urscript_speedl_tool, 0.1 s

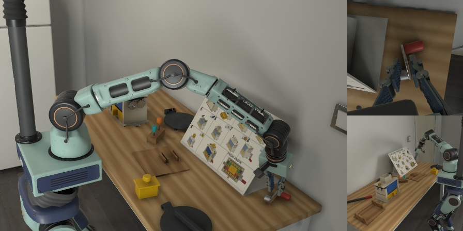R 407 774 1092, 24 92 32, 81 0 -59, 20. Base. Camera 827, 3 43 90, 100 -7 0

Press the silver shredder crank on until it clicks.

speedl(in_tool([-0.027, 0.006, 0.062, 0.00, 0.00, 0.00]), a=5)
rq_move(217)
set_base([0.000, 0.000, 0.00])
